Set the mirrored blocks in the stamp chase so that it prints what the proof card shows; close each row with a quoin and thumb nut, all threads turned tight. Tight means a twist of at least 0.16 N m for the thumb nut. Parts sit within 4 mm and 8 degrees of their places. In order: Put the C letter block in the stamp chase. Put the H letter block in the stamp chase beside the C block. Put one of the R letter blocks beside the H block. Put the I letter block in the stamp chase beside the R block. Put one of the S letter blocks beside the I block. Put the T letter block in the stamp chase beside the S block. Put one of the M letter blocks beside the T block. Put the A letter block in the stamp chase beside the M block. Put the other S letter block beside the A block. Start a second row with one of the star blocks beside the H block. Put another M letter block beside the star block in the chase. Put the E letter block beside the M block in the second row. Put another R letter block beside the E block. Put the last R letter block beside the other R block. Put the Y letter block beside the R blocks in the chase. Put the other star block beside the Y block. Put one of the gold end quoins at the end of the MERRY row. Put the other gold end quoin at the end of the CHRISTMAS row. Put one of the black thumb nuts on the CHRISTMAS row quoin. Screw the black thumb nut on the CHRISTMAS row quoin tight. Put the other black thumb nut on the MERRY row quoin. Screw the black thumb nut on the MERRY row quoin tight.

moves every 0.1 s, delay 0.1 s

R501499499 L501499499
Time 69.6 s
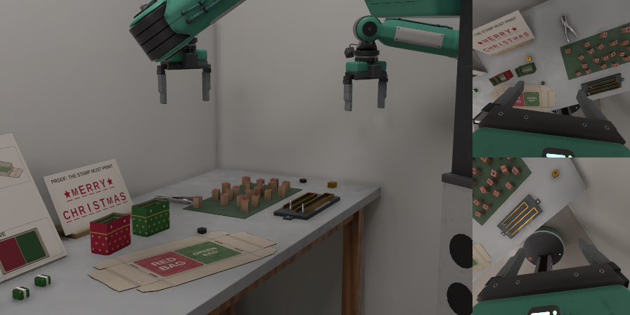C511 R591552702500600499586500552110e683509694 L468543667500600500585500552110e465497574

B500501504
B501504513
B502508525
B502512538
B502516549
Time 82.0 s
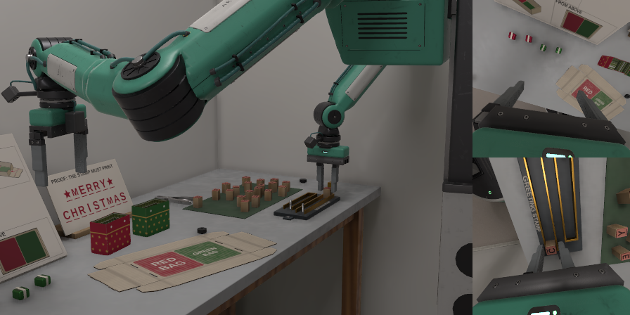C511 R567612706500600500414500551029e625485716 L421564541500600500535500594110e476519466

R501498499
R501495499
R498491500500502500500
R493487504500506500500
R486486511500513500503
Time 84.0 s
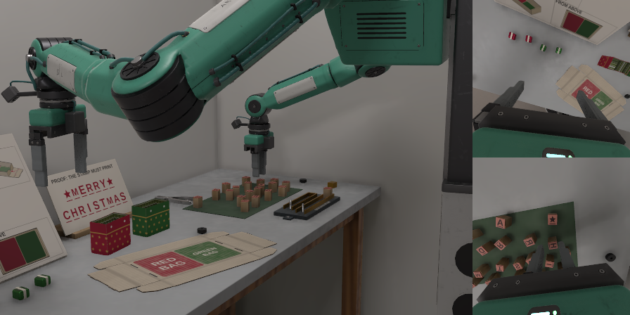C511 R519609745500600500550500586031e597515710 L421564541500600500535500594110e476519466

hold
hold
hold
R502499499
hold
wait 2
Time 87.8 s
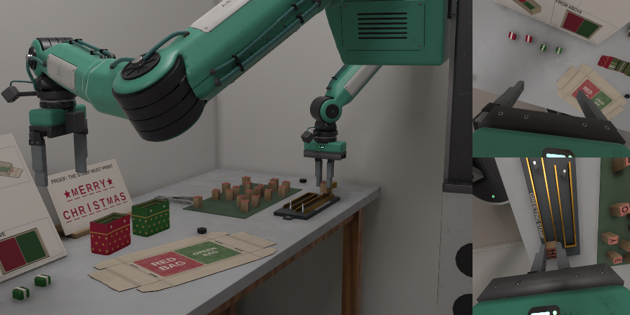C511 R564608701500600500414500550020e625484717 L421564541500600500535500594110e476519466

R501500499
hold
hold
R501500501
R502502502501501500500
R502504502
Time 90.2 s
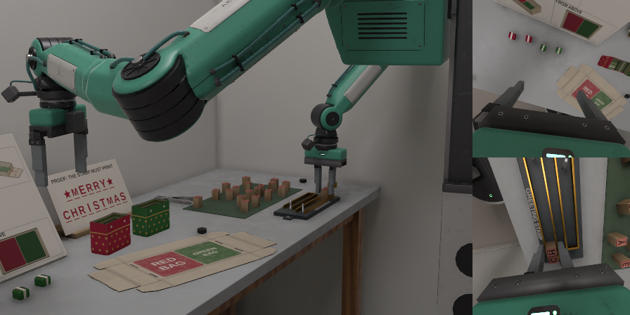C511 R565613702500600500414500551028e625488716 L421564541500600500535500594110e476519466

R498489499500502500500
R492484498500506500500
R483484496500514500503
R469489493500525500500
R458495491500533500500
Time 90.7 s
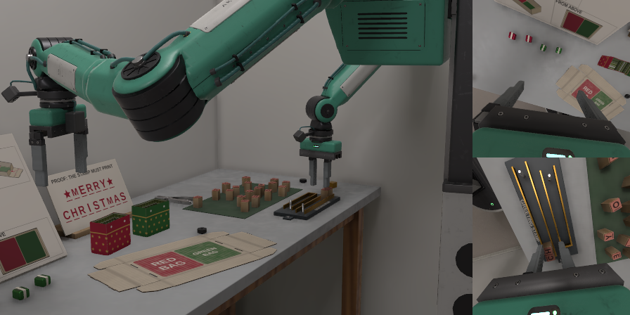C511 R559607701500600500423500564031e625486716 L421564541500600500535500594110e476519466

R450498490500539500500
R447499490500541500500
R446500489500542501500
R448502489501542501500
R451504490501540500500
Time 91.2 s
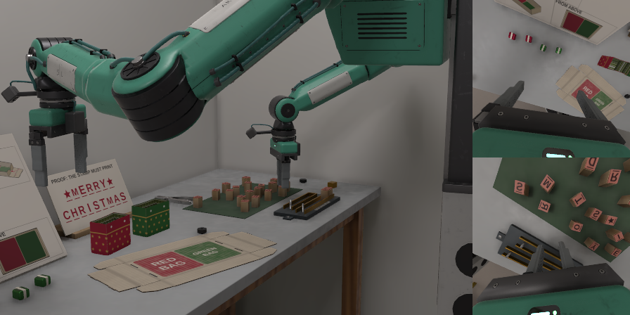C511 R532606696500600500486500599031e616508711 L421564541500600500535500594110e476519466

R457505491500534500500
R469505493500525501500
R482503496500516501500
R493501499
hold
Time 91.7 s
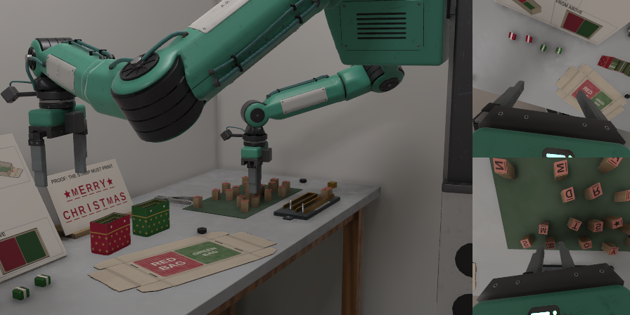C511 R514609693500600500533500594031e603525702 L421564541500600500535500594110e476519466

hold
hold
R501502499
R501506499
R501510499
R501512499
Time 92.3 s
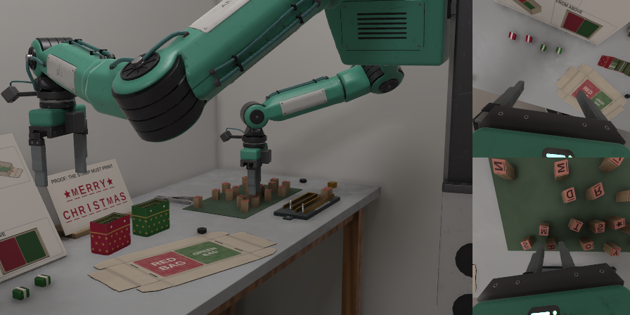C511 R514610693500600500533500594031e602526702 L421564541500600500535500594110e476519466

R501511499
R501508499500500500469
hold
hold
hold
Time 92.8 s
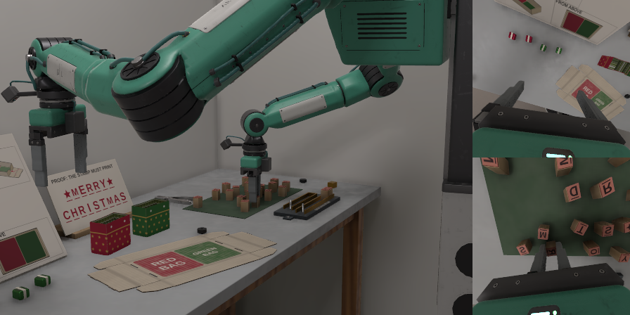C511 R514615693500600500533500594020e602528700 L421564541500600500535500594110e476519466

hold
R501494500
R501487500
R502478500
R504474500500497500500
R514476500500489500500
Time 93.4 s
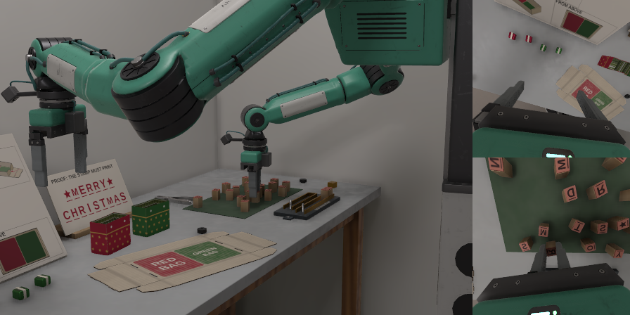C511 R514610693500600500533500594020e603526702 L421564541500600500535500594110e476519466

R525482501500479500500
R537490503500470500500
R546496503500464500500
R549499504500460500500
R551500504500458499500
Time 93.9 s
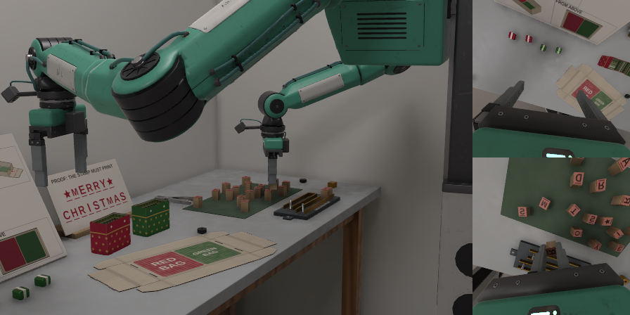C511 R529603694500600500491500600020e614511710 L421564541500600500535500594110e476519466

R550500504500458499500
R549500504500460500500
R544501503500464500500
R537504502500469500500
R524508502500480500500
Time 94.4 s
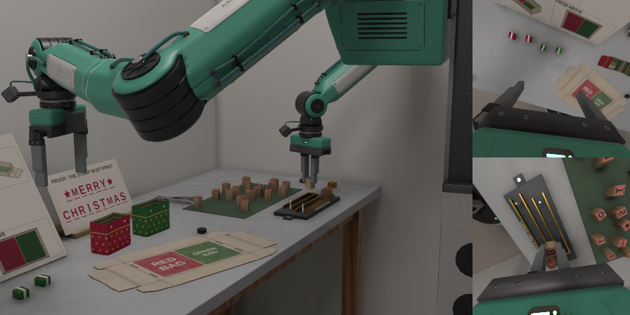C511 R555603696500600500426500567020e624489716 L421564541500600500535500594110e476519466

R513511501500490499500
R505510500
R502507499501499500500
R501503499
hold
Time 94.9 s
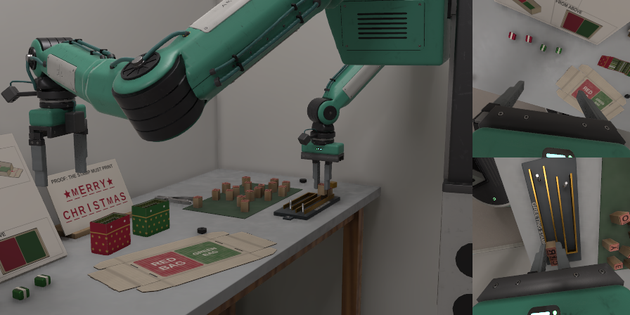C511 R562608697500600500414500551020e625487716 L421564541500600500535500594110e476519466

hold
R501501501
R501502502
R501504501
R501506501
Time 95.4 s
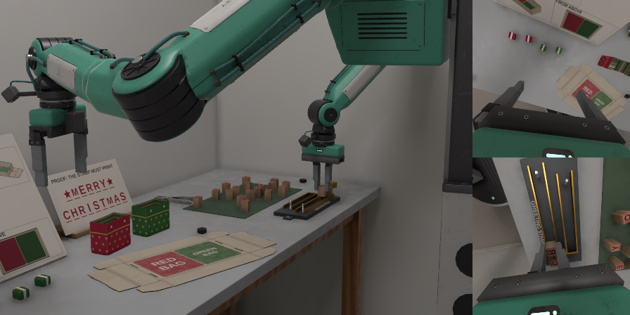C511 R562609698500600500414500551020e625488716 L421564541500600500535500594110e476519466

R501507500
R501507500
R501505500
R501503500
hold
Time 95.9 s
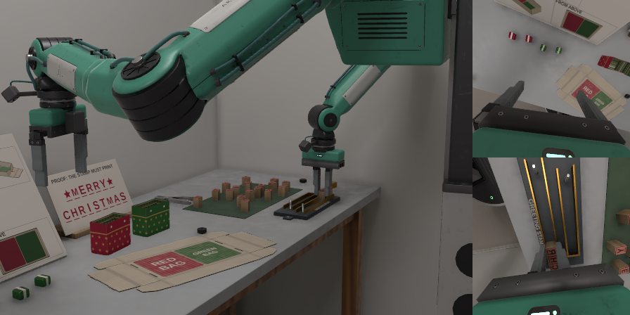C511 R563613698500600500414500551020e625491715 L421564541500600500535500594110e476519466

hold
hold
R501499500
hold
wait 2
R500499499500500500510
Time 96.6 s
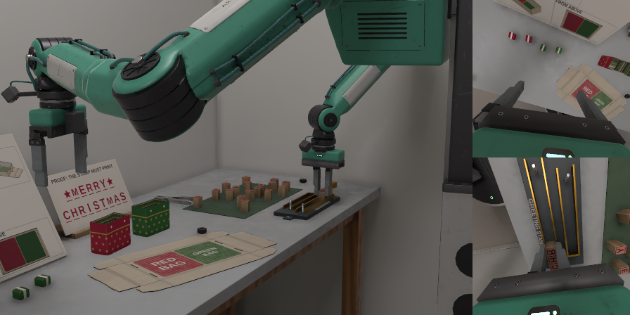C511 R563613698500600500414500551020e625491715 L421564541500600500535500594110e476519467

R500499499500500500508
hold
hold
R501498499
R501495499
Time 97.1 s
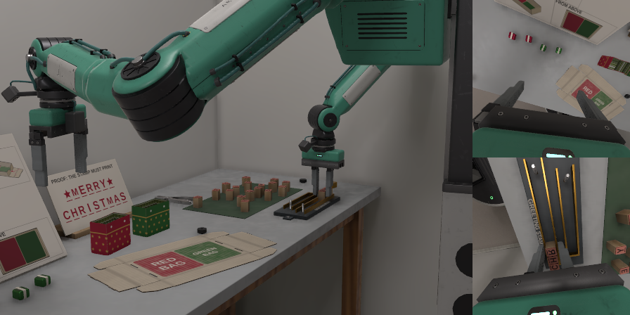C511 R562613698500600500414500551028e625491715 L421564541500600500535500594110e476519466

R500490500500502500500
R498484503500506500500
R493483507500513500503
R487488513500523500500
R482494520500532501500
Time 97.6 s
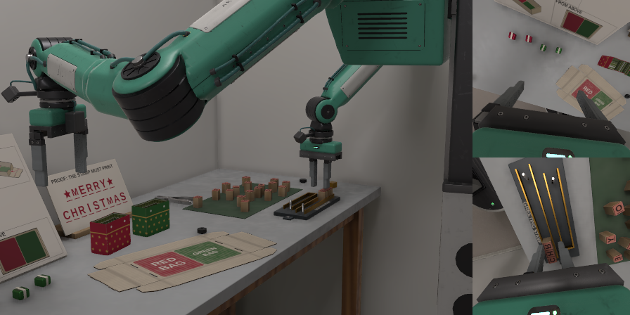C511 R560607700500600500422500562031e625487716 L421564541500600500535500594110e476519466

R478497524500538501500
R477499526500540500500
R476499526500541500500
R476499526500542500500
R477499525500542500500
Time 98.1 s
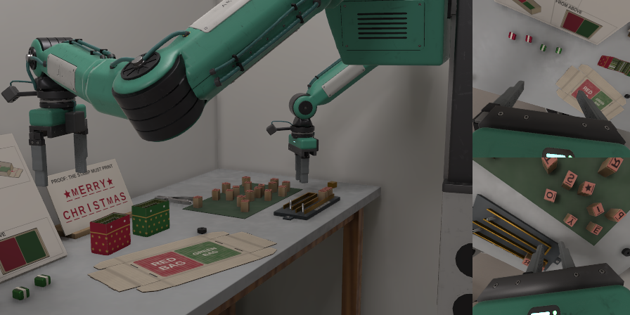C511 R548606714500600500482500598031e623493715 L421564541500600500535500594110e476519466

R476499526500542501500
R476500526501542501500
R477502525501541500500
R478503523500539500500
R481504520500533500500
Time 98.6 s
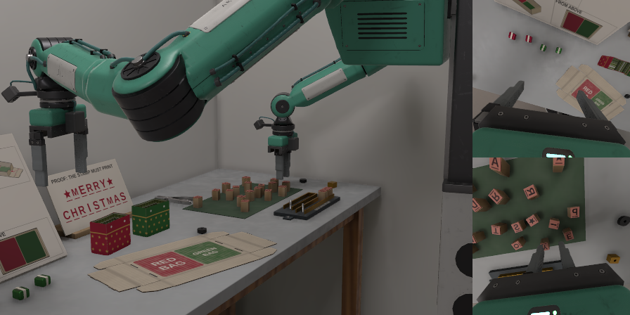C511 R535607729500600500557500582031e616505712 L421564541500600500535500594110e476519466

R487504515501524500500
R492502509501515500500
hold
hold
hold
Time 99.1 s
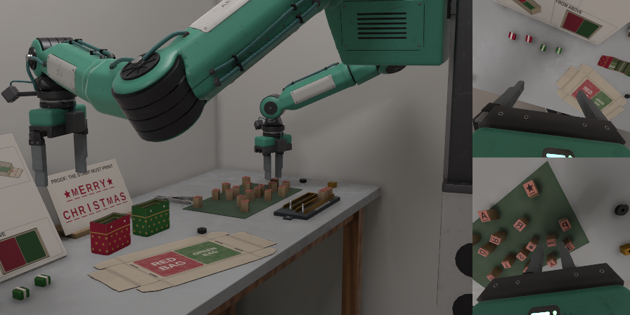C511 R530609734501600500580500560031e610513710 L421564541500600500535500594110e476519466

R501499499500500501500
hold
hold
R500502500500500500496
R500506501
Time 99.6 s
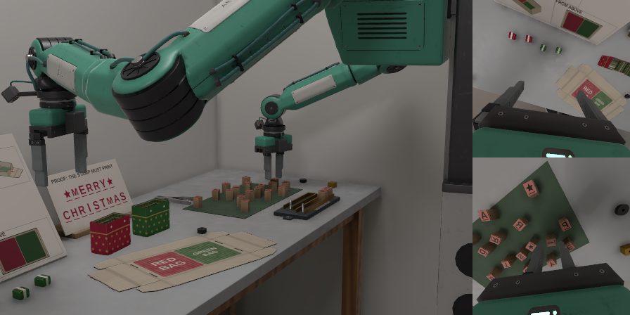C511 R530609734500600500580500560031e610513710 L421564541500600500535500594110e476519466

R500510501500501500500
R500512500
R500511499
R501508499501500500473
R501503500
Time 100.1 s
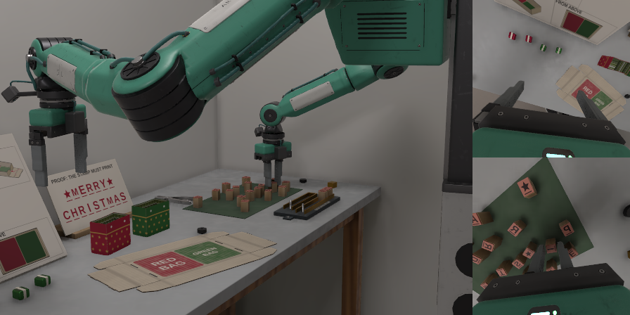C511 R529615735500600500580500560020e608516708 L421564541500600500535500594110e476519466

hold
hold
hold
R501496500
R501490499
R501480499
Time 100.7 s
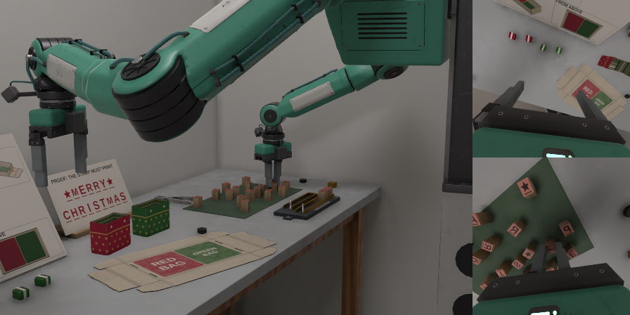C511 R530615735500600500580500560020e608516708 L421564541500600500535500594110e476519466

R503473497500502500500
R508474489500508500500
R514481480500514500500
R521489471499522500500
R526496464499528500500e523483502
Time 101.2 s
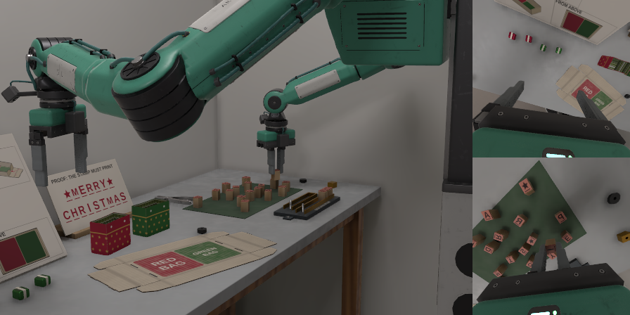C511 R532604731500600501587500550020e615509711 L421564541500600500535500594110e476519466

R529499460500532500500
R531500458500533500500
R531500457500534501500
R530500458500534501500
R529501460499532500500
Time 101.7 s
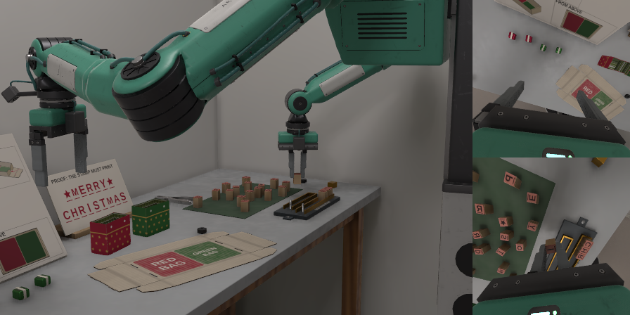C511 R548603710500600501600500495020e627499711 L421564541500600500535500594110e476519466

R526502464499529500500
R520501473500522500500
R513501482500515500500
R506500491
R503500497500502500500
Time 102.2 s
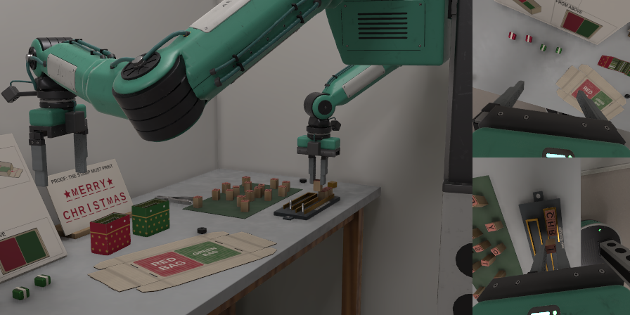C511 R559604694500600500587500451020e634496709 L421564541500600500535500594110e476519466

R501499499
hold
hold
R501500500
R502502500
R503505501
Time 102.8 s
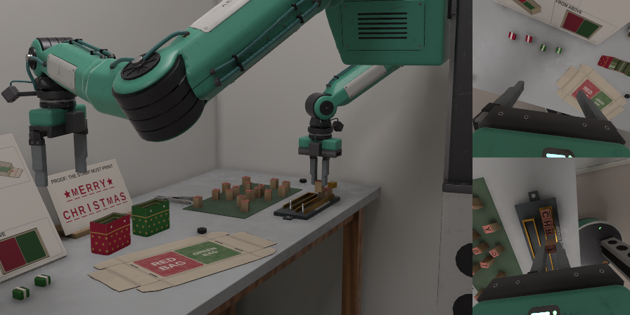C511 R560604693500600500586500450020e635496709 L421564541500600500535500594110e476519467

R503507502500501500500
R503507502
R502508500
R501508500
R501508500
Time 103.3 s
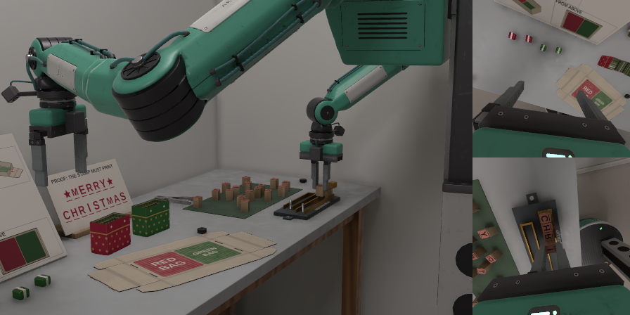C511 R561608694500600500586500449020e635499708 L421564541500600500535500594110e476519466

R501507500
R502507500
R502505500
R501503500
R501502500
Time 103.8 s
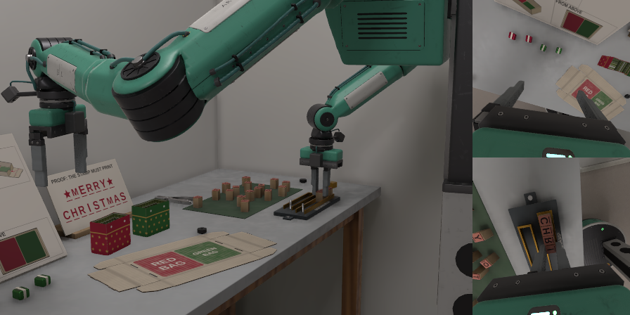C511 R561612695500600500586500449020e635502706 L421564541500600500535500594110e476519466

hold
hold
R501499500
hold
hold
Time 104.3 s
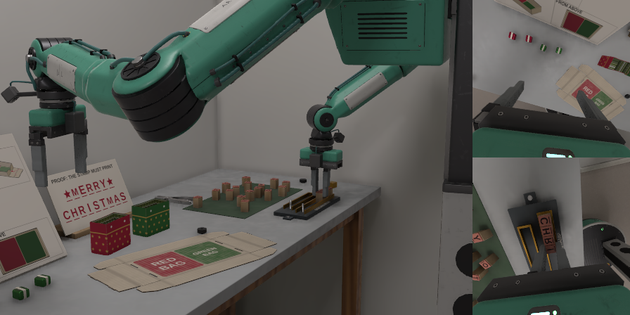C511 R561612695500600500586500449020e635503706 L421564541500600500535500594110e476519467

hold
R501499499
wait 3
R501499499500500500510
R501499499500500500508
hold
hold
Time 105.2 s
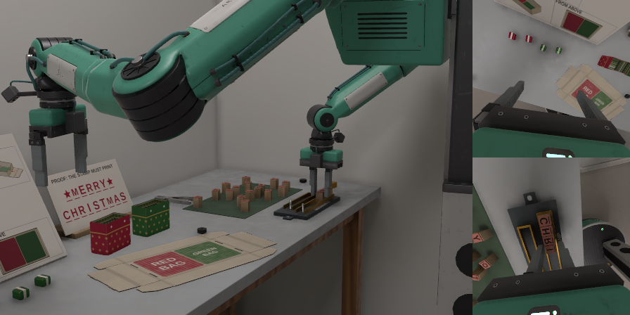C511 R561612694500600500586500449028e635503706 L421564541500600500535500594110e476519466

R500498500
R501495500
R500491500
R494487503500499500500
R486485507500498500503
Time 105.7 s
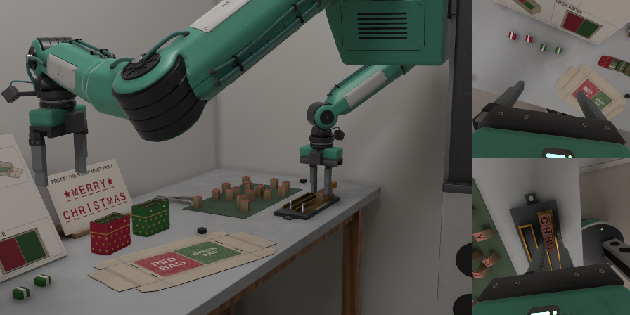C511 R560610695500600500586500449028e635501707 L421564541500600500535500594110e476519466

R475488513500497500500
R466493519500496500500
R458497522500496500500
R455499524500496500500
R455500524500495500500
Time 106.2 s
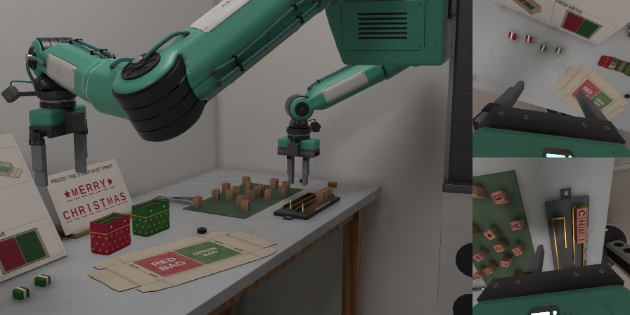C511 R543606704500600500589500455031e628507707 L421564541500600500535500594110e476519467

R455501524501495500500
R457503522501496500500
R462505520500496500500
R472504515500497501500
R482503509501498501500
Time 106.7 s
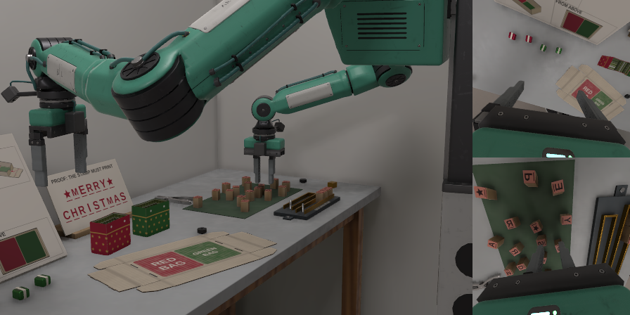C511 R520608717501600499593499462031e609522704 L421564541500600500535500594110e476519466

R493501504
R499499501
hold
R501499499500500500500
hold
R501502499
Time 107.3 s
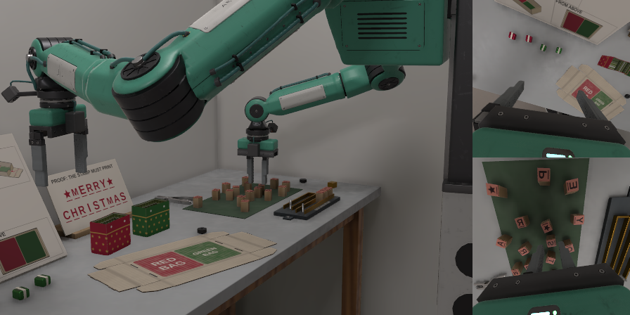C511 R517609718500600500593500463031e604524703 L421564541500600500535500594110e476519466

R501506499500499500500
R502510499
R501512499
R501511500
R500507500
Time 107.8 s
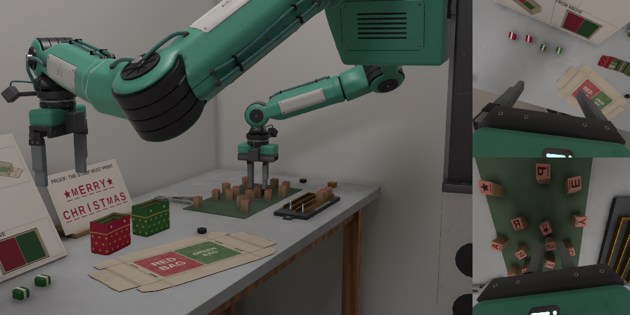C511 R518613718500600500593500464031e603526702 L421564541500600500535500594110e476519466

R501503499
hold
hold
R500499499500500500469
hold
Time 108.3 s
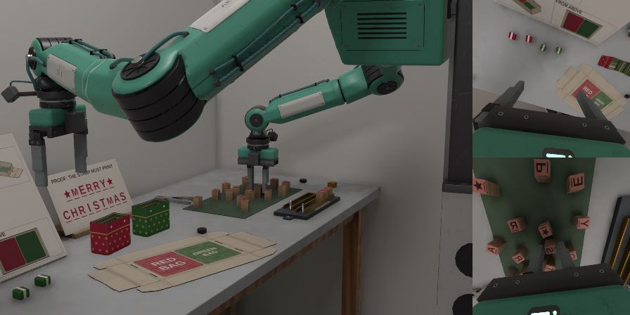C511 R518616718500600500593500464031e603527701 L421564541500600500535500594110e476519466

hold
hold
R501497500
R501492500
R501486499e502492506
